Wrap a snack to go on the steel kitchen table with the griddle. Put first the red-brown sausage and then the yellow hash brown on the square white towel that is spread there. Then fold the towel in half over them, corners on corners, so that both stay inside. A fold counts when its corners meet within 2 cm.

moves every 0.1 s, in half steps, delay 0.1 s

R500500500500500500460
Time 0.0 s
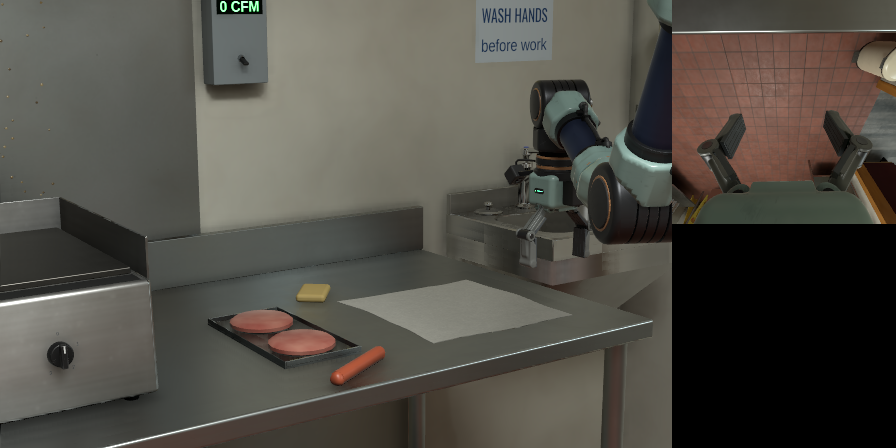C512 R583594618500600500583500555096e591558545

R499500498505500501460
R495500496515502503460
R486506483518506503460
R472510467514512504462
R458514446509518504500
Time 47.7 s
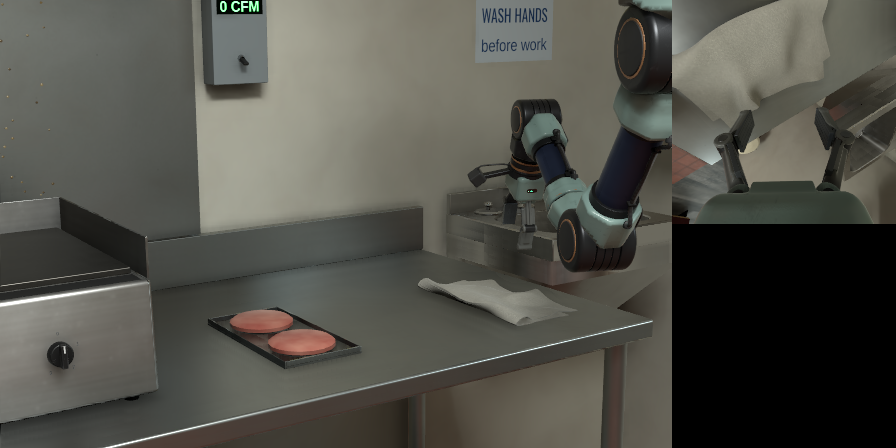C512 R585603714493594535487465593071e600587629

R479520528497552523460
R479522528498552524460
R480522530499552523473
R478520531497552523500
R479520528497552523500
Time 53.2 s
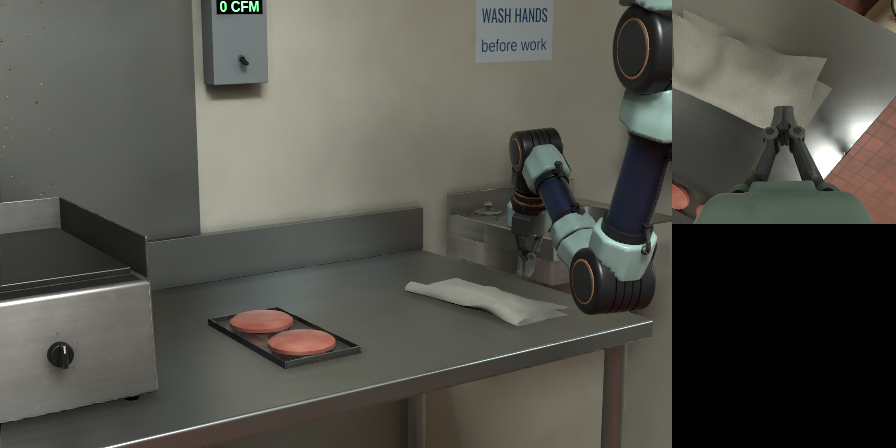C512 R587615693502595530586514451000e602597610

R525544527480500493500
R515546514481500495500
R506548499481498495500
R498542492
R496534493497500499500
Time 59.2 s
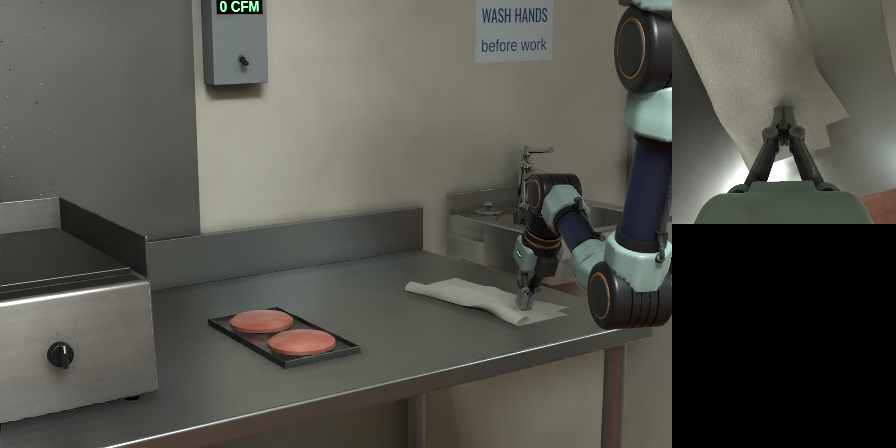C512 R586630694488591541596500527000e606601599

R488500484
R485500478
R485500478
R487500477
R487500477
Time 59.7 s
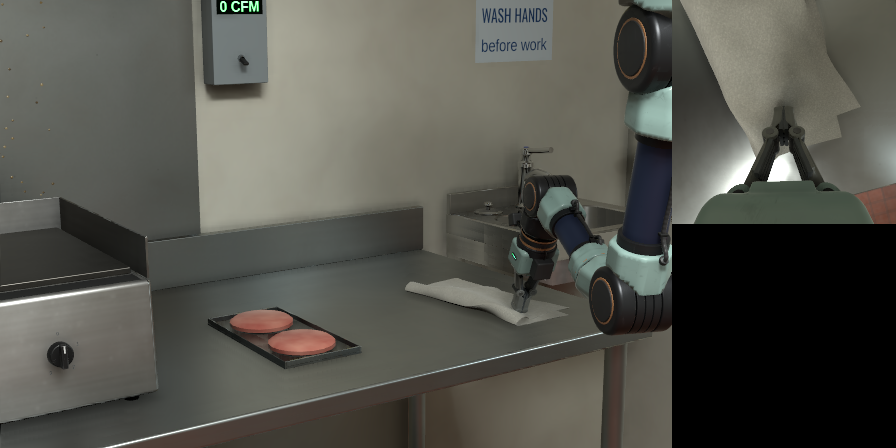C512 R583630689489591541596500527000e606602595

R485500478
R487500482
hold
R498502497
R500500500
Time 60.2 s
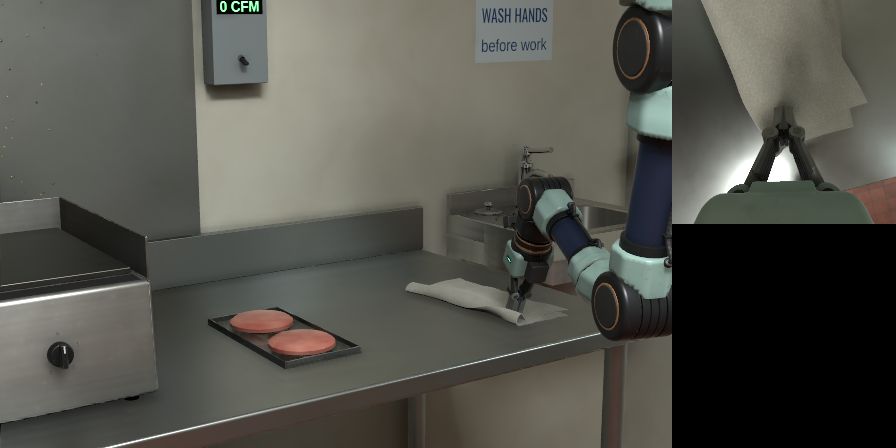C512 R581630685489591541596500527000e606603592

hold
R500496500
R500478500
R500456500500502500540
R497440511496512500540
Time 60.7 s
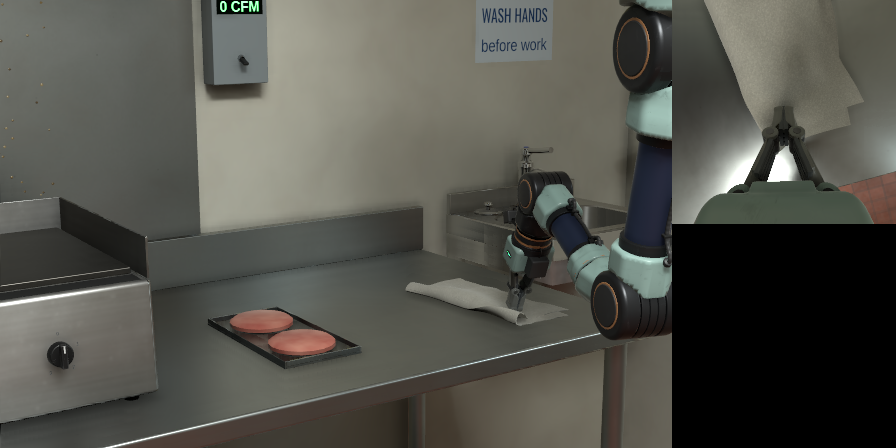C512 R580627685488591541596500526000e606603592

R493434520490524503540
R490444531487538505540
R491458537483550507540
R487462542488554511540
R487464542497554515540
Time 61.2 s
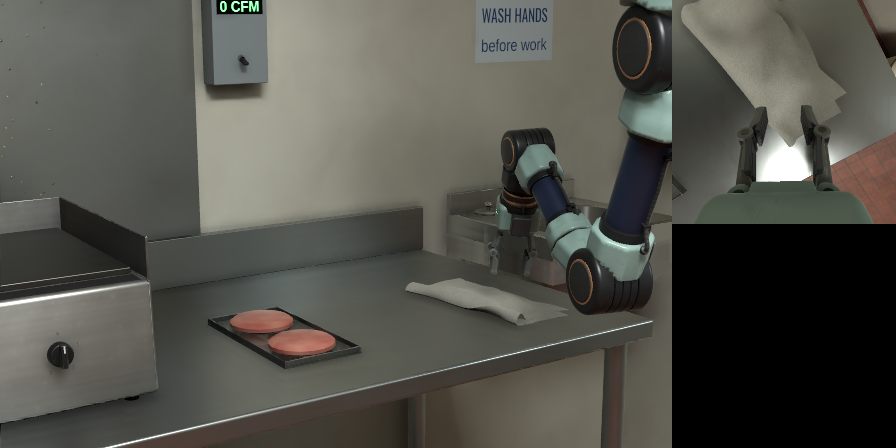C512 R578611694497594534599508488058e599597612

R488466539502554520538
R489466541503554521500
R488466544499554523500
R488466544499552526500
R487466542499550526500
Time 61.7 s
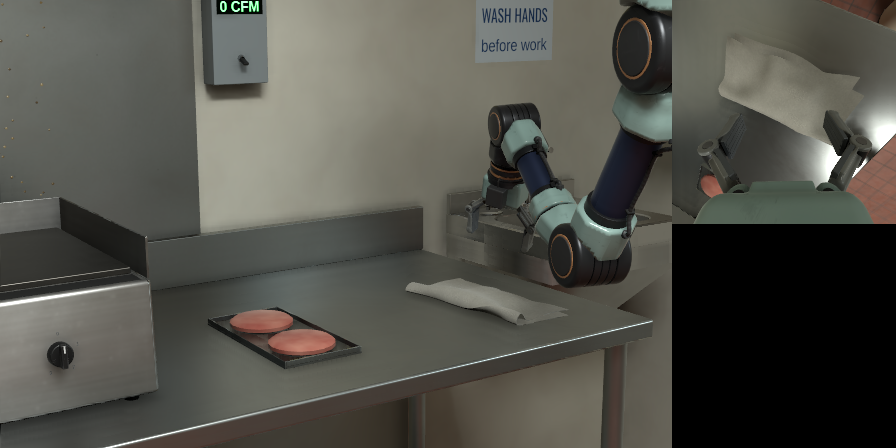C512 R575602705495593536577526441095e596590623

R487468537497548527500
R488472532497538523500
R492480523498526517500
R495490512499514510500
R499498503499504503500
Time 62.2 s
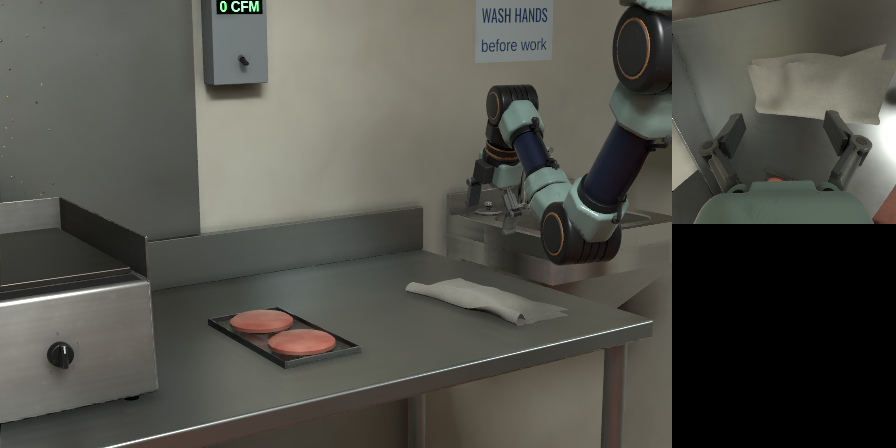C512 R572595713490593536549536421095e595585631

hold
hold
hold
R505508493501488495460
R512518484506474490460
R516526475507462484460
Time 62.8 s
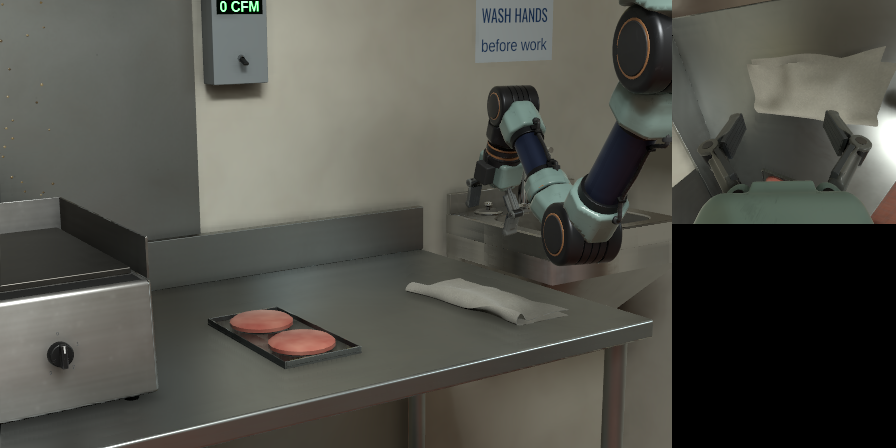C512 R574597711490593536558535426089e596587629

R520530470508456482460
R519532469507452480460
R521534468507452480460
R519534469507452480460
R521534468507452480465
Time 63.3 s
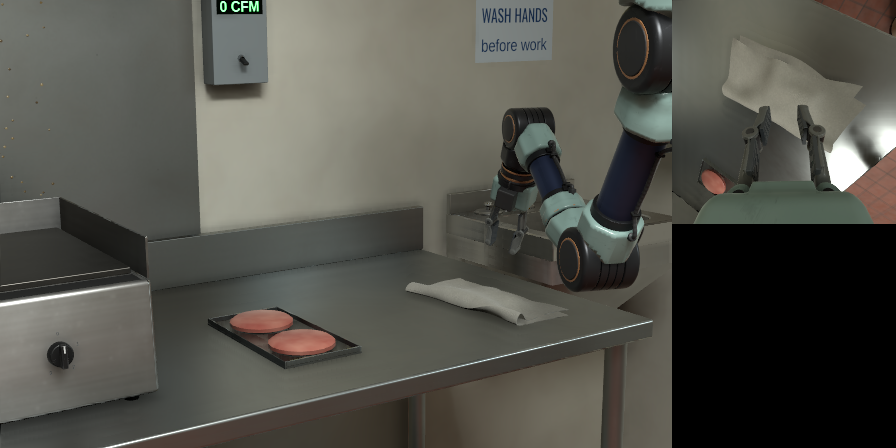C512 R579606702490592538589525462020e600594617

R521534468507452480500
R521534468507452480500
R520534470510452481500
R519536469508452482500
R517540469506458483500
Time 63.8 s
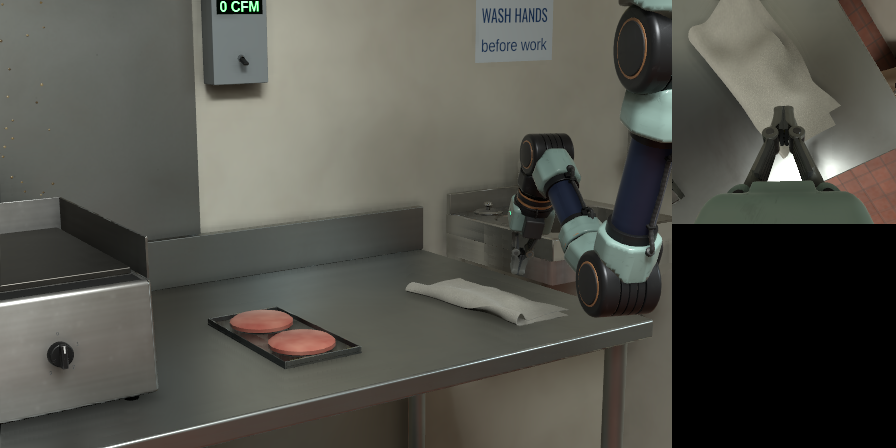C512 R584616693489591540599508509000e604600604

R511542475505466485500
R503546477504478491500
R497546483502490496500
R496542489
R496532493
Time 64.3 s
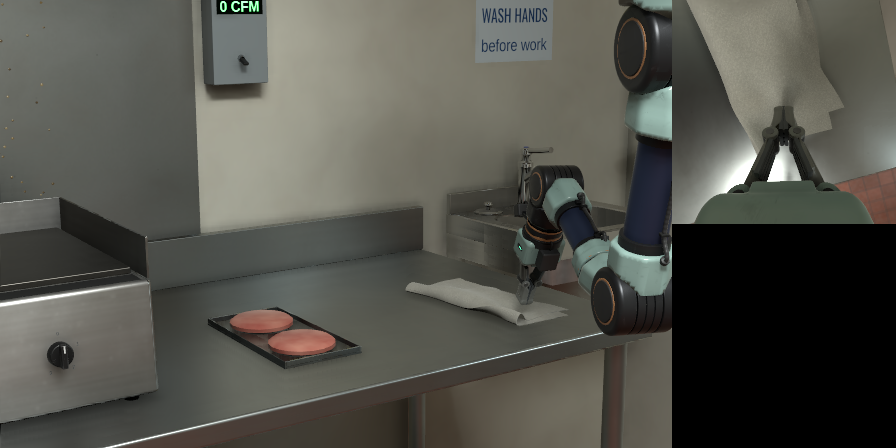C512 R585628688488590541596500527000e606602594

R497518495
R498506497
R496500493
R489500485
R486502480
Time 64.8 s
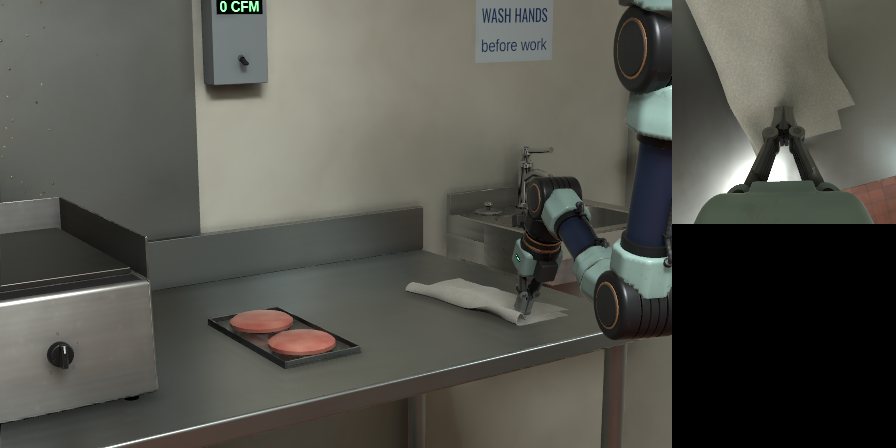C512 R584630686488590541596500527000e606603591

R486500480
R487500482
R486500480
R486500480
R487500482
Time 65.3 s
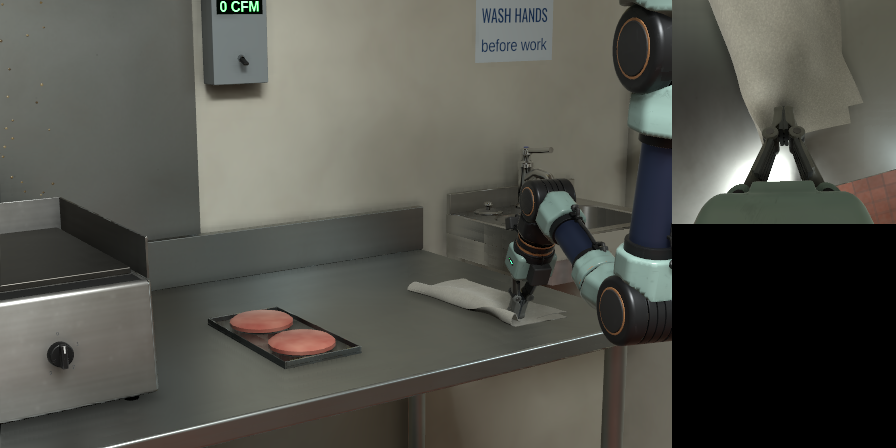C512 R580630681488590541596500527000e607603588

R487500482
R486500480
R487500482
R489500485
R495502491
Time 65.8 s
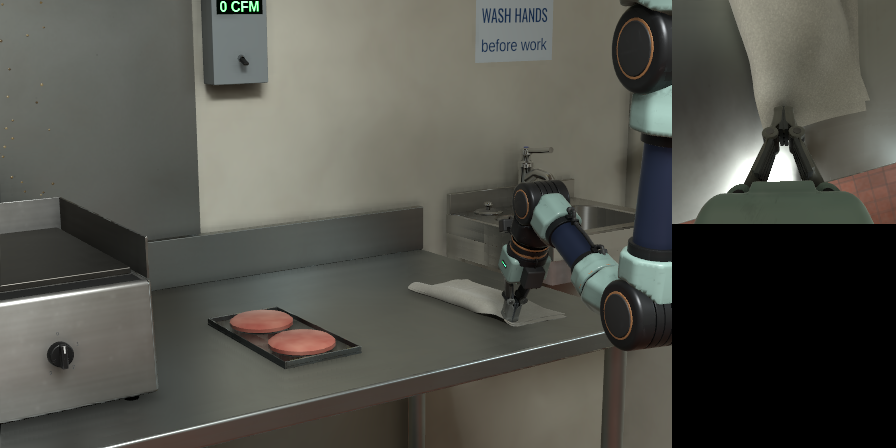C512 R577630676488590541596500527000e607604584

R498502497
hold
hold
hold
R500476500
R498452501499502498540
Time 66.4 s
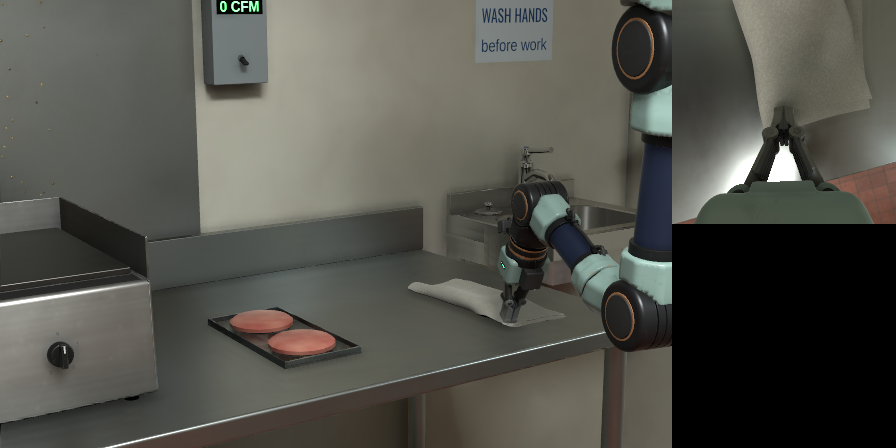C512 R576630675488590541596500527000e607604584

R498440513496510500540
R498434524490524503540
R496442541488538507540
R495456551487548510540
R496462558491556512540
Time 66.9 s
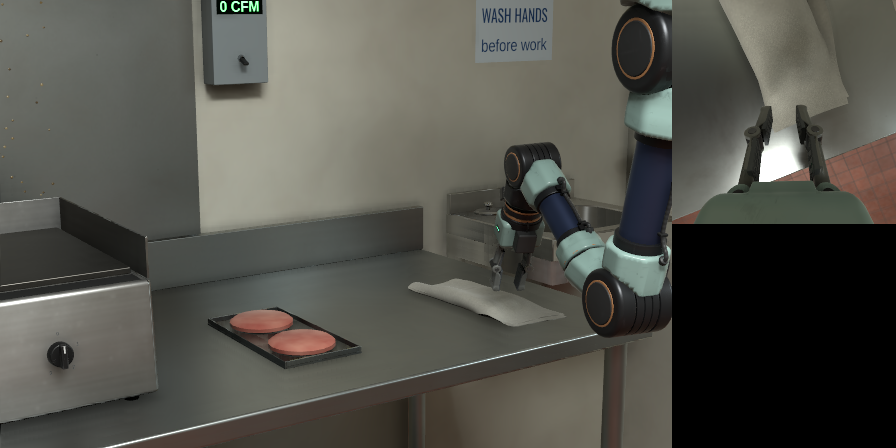C512 R576614681493593537600505505045e601600602

R493466557498554517540
R493466557500554521530
R493466557501552522500
R494464559499552523500
R493466557498552524500
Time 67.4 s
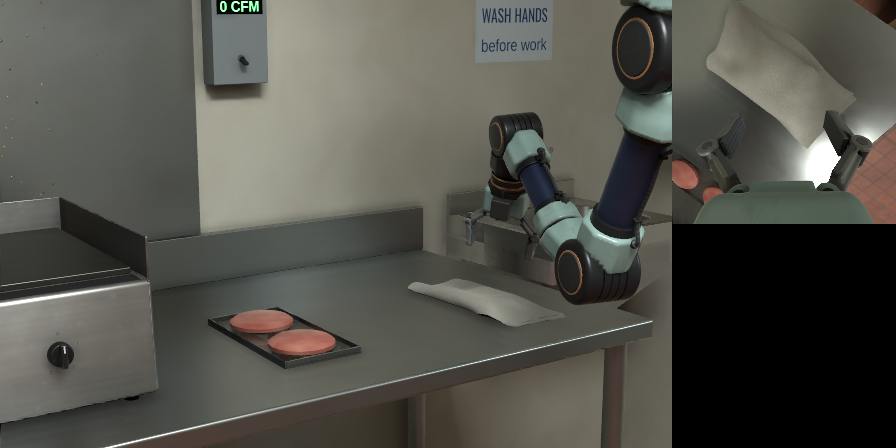C512 R574605697495593537586522455096e596593618

R493464557497552527500
R493466552496546525500
R496472546494538522500
R496482532496526516500
R497490515498514508500
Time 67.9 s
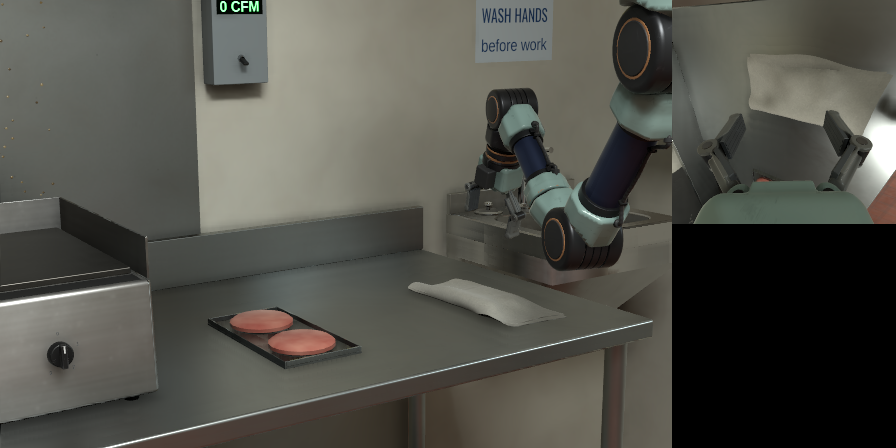C512 R573596712491593535553535423096e595585631

hold
hold
hold
hold
hold
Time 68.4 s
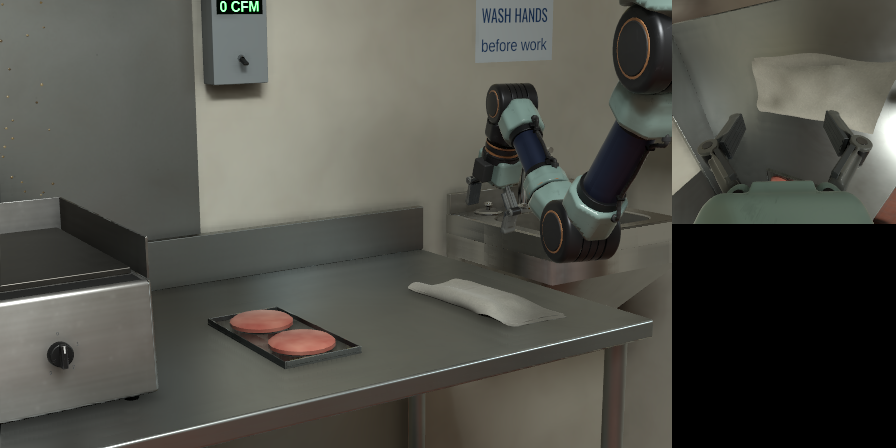C512 R572595713490593535549535420096e595585631

hold
hold
hold
hold
hold
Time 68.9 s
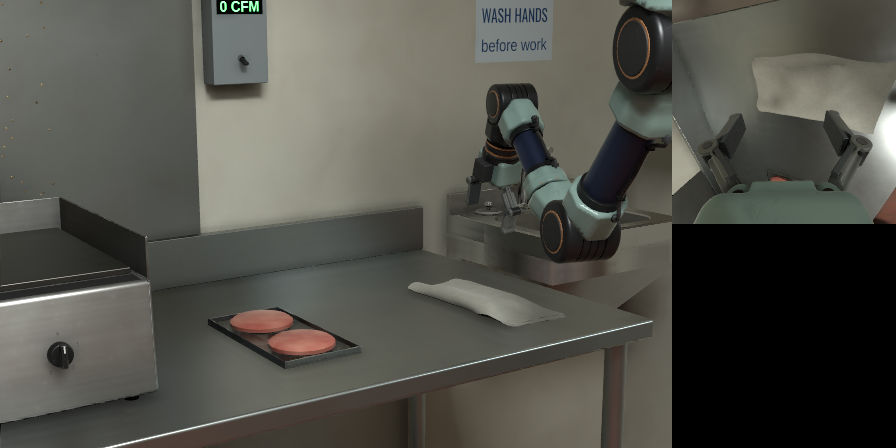C512 R572595713490593535549536421096e595585631

hold
hold
hold
hold
hold
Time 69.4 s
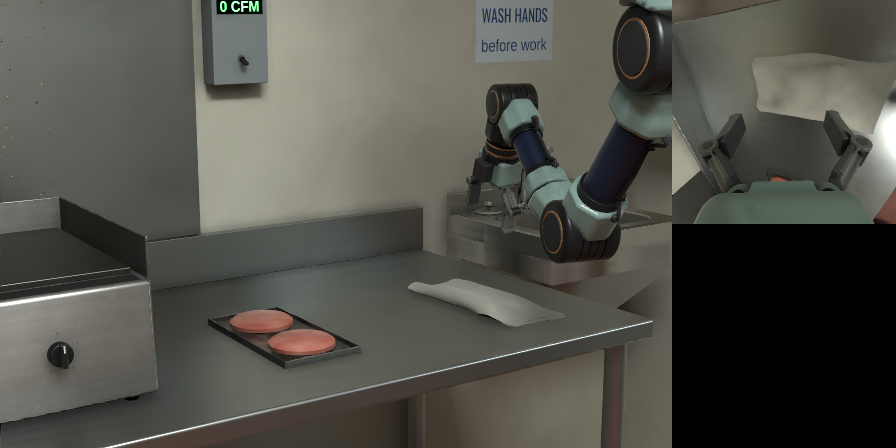C512 R572595713490593535549536421096e595585631

done
